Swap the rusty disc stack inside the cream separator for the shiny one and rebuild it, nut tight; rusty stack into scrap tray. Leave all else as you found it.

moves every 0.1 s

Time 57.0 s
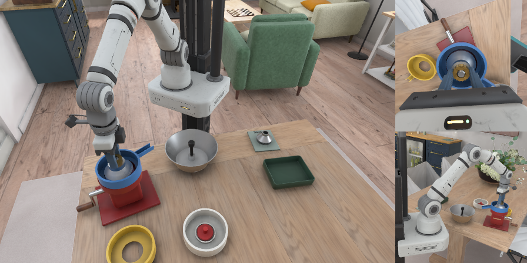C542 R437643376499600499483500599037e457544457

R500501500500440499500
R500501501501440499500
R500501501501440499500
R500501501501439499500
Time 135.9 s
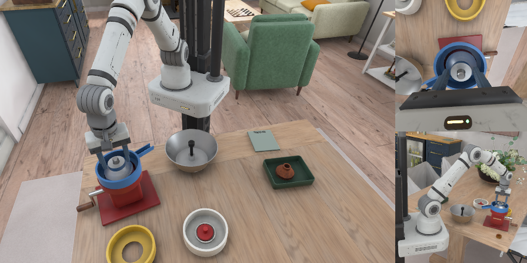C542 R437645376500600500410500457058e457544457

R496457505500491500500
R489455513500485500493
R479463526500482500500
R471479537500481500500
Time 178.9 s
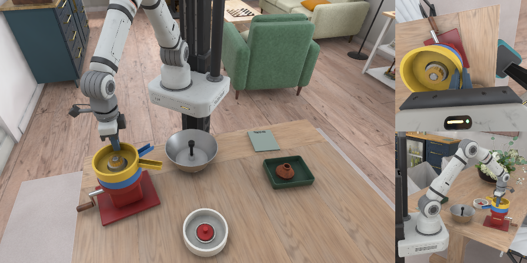C542 R434644391500600500481500598005e457536467

hold
hold
hold
R500493501
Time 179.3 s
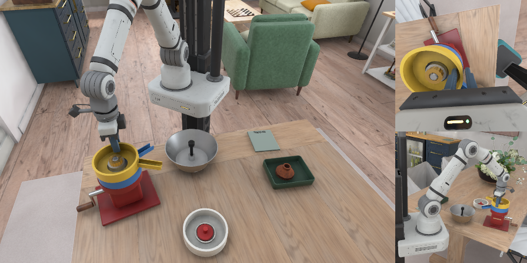C542 R434644391500600500481500598019e457536467

R500482500
R505468497500497500500
R512460492500493500540
R524463483500489500540
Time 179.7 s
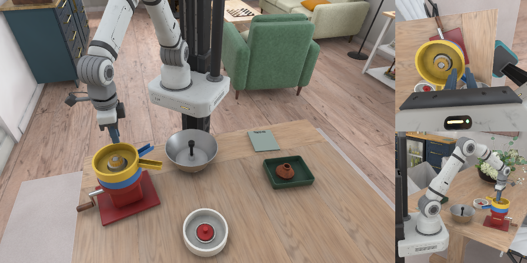C542 R436632390500600500477500597019e459534471

R534472476500488500540
R542484470500488500540
R545492467500488500540
R546497467500487500538
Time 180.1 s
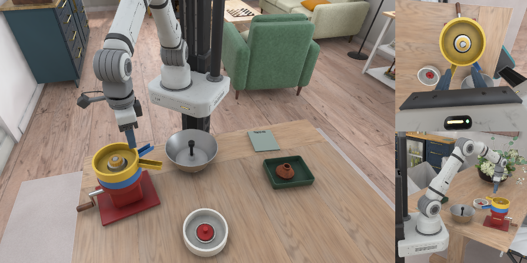C542 R453623377500600500459500591052e465536466

R547502467500487500500
R546508468500487499500
R545514468500488499500
R542522470500488500500
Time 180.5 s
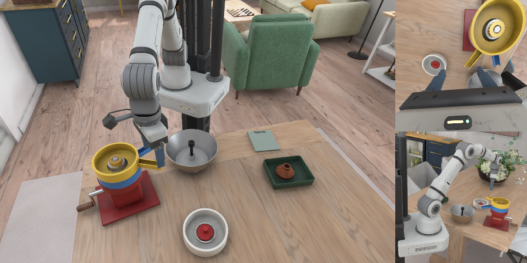C542 R472627364500600500444500583076e471543455

R541529471499488500500
R538534474499487500500
R535537475500487499500
R533541477500488499500
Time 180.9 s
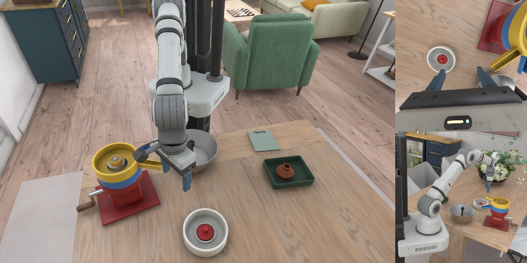C542 R485638355500600500432500573076e479555444

R531544478500488500500
R529546480499488500500
R527547481499487500500
R525548482499487499500
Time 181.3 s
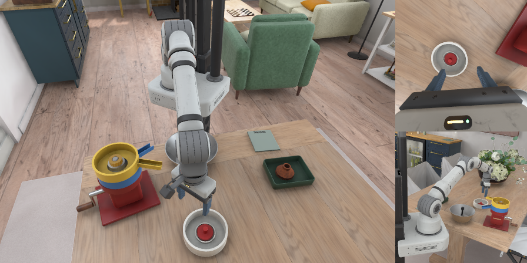C542 R497656347500600500420500560076e485571434

R523548483500488499500
R519542487500490500500
R514532490499492500500
R508518494
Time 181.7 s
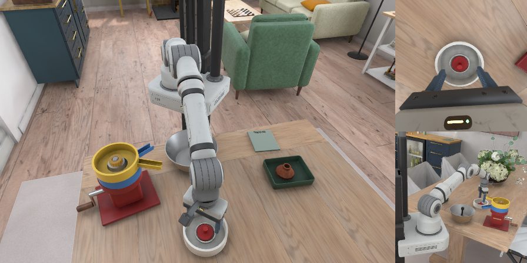C542 R505673340500600500412500547076e489586428

hold
R500502500500500500500
hold
hold
R501506500
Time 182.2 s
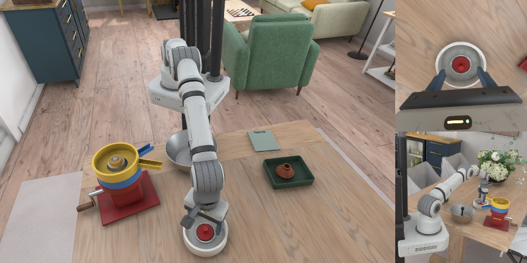C542 R506674340500600500412500547076e490588428

R501512500
R501520500
R500523500
R500522500
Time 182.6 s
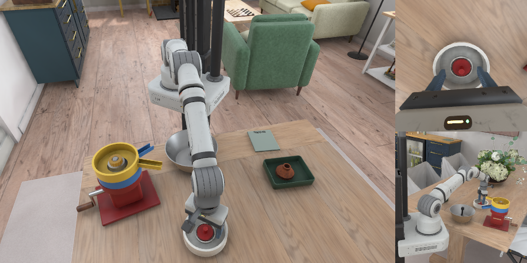C542 R506679340500600500412500547076e490592427

R500517500
R500512500
R500508500500500500494
R500505500
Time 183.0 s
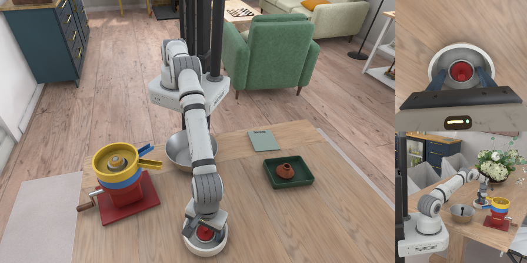C542 R506686340500600500412500547076e490595426

R500504500
R500502500500500500494
hold
R500501500500500500494
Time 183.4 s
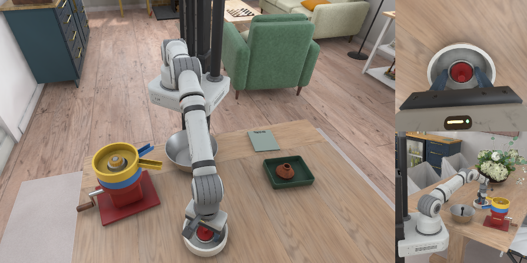C542 R506687340500600500412500547064e490595426

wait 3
R500501500500500500494
hold
hold
R499490501
R497478502
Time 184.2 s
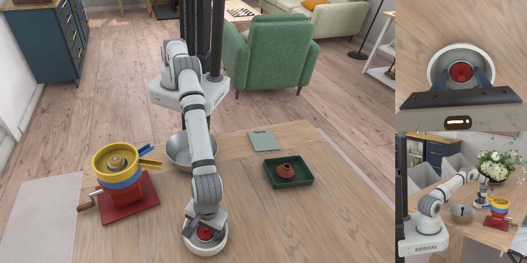C542 R506685340500600500412500547062e490595426

R492461504
R487452507
R483445509
R481445510
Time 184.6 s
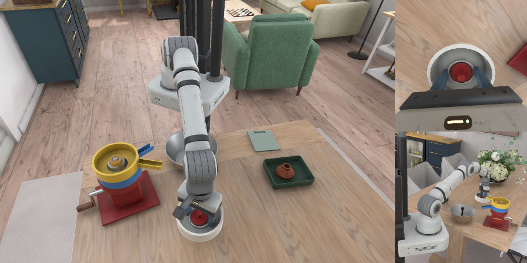C542 R500665343500600500412500547062e487581430

R479445510
R479447511
R477448513
R473450515
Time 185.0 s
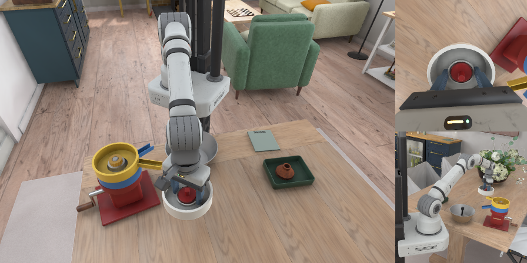C542 R491644348500600500412500547062e483566437

R468454517
R464459519
R458467522
R454474524
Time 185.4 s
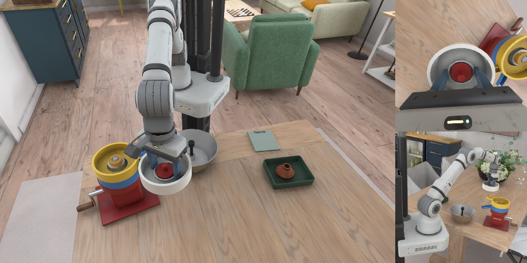C542 R476628356500600500412500547062e475553446

R451483525
R450490526
R448497527
R448502528
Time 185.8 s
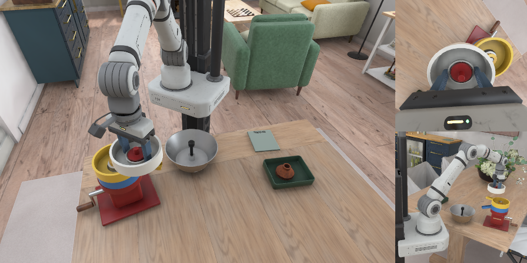C542 R456625366500600500412500547062e467544455

R449507527
R452511525
R463516519
R477519512
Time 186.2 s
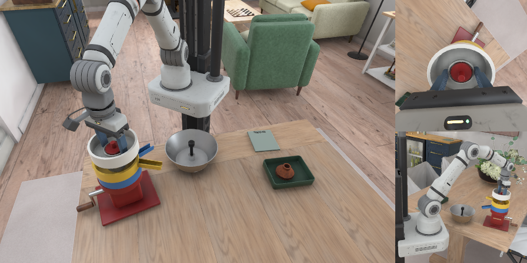C542 R439628375500600500412500547062e459541460

R491514505
R498506502
hold
hold
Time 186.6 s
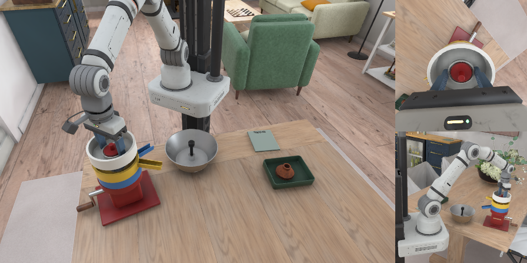C542 R437632376500600500412500547062e458541460

hold
R500507499
R500512499
R500515500
R500512500
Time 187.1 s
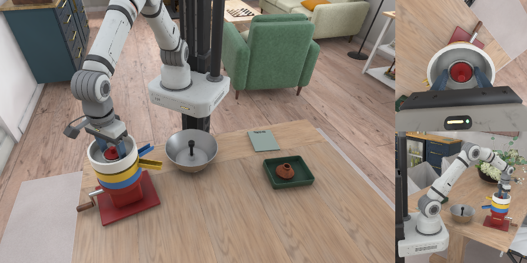C542 R437636376500600500412500547062e458542459

R500507500
R500503500
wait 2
R500503501500500500512
hold
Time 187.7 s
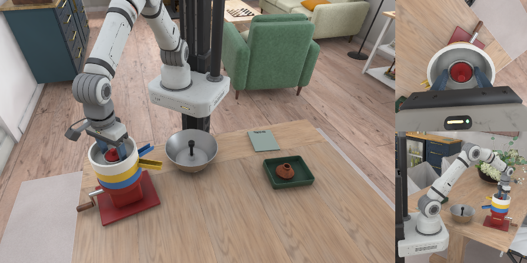C542 R437637376500600500412500547062e457542459

hold
R500502500
hold
hold
R500495500
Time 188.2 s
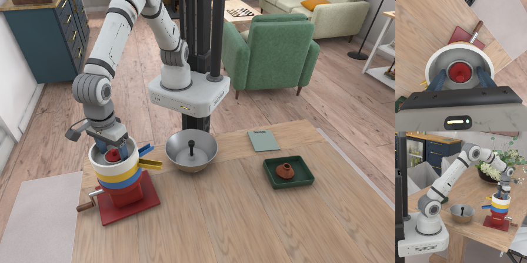C542 R437637376500600500412500547074e457543458

R500485500
R501471501
R503458503
R511458508500500500468
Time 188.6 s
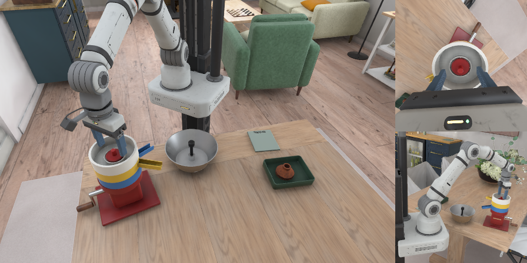C542 R437629376500600500412500547074e458540462

R521469516
R532488524
R538505530
R541518532
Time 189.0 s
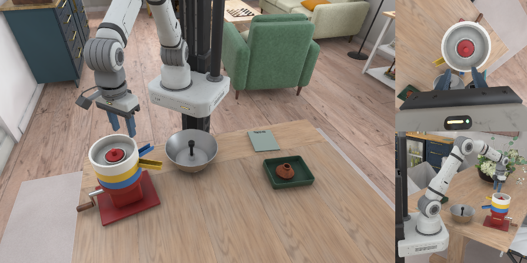C542 R447619383500600500412500547049e464533471

R541526532
R540530530
R539532529
R538532529
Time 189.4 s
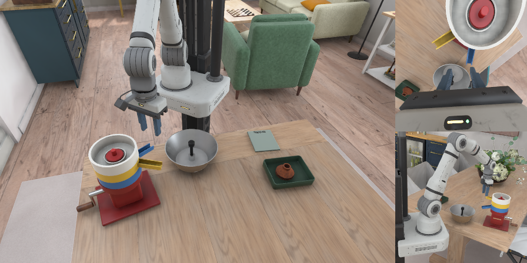C542 R465631396500600500412500547042e470529478

R537533529
R537533529
R537534528
R536535528
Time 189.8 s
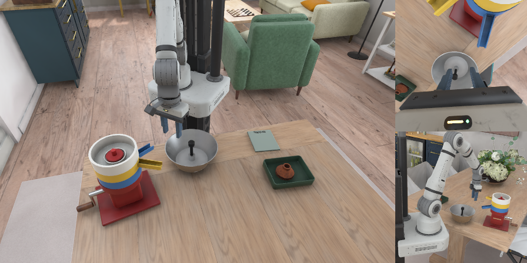C542 R480644408500600500412500547042e476528480

R535535528
R531532524
R523527517
R514519510
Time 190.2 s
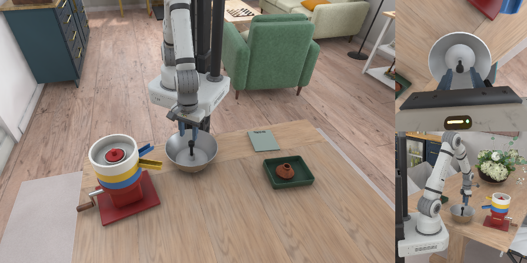C542 R492656417500600500412500547042e481529478

hold
hold
hold
R500501500
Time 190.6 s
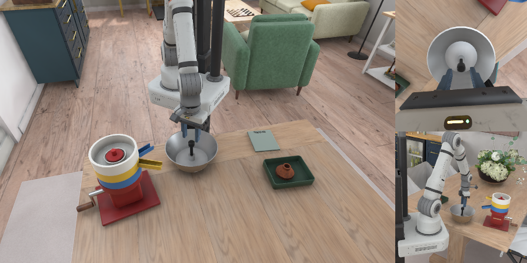C542 R494658418500600500412500547042e482529477

R500502500
R500506501
R500512501
R500520500
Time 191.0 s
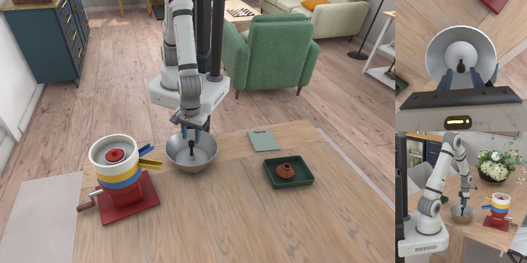C542 R494660419500600500412500547042e482530476

R500527500
R500534500
R500538500
R500537500
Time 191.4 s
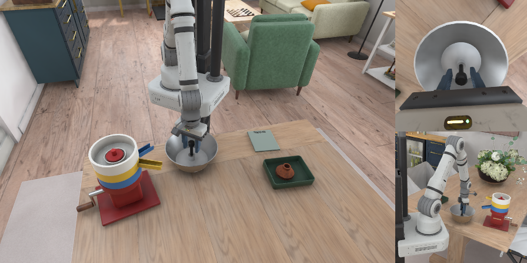C542 R494675419500600500412500547042e484536466

R500532500
R500523500
R500515500500500500479
R500508500
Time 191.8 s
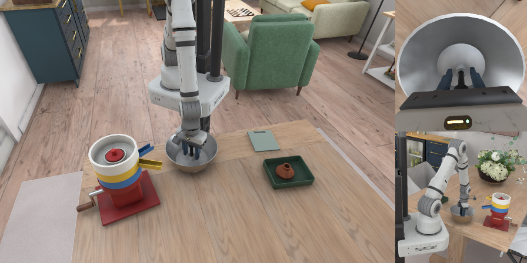C542 R494682419500600500412500547042e486542459

R500505500
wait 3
R500501500500500500492
hold
hold
R500489500
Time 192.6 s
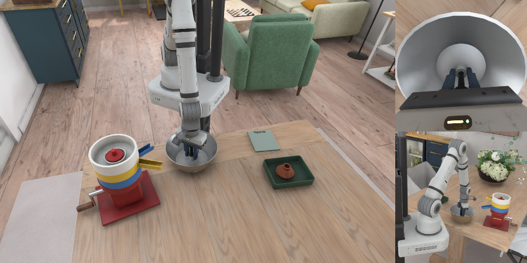C542 R494683419500600500412500547027e486542458

R500476500
R500458499
R498445499
R496439497
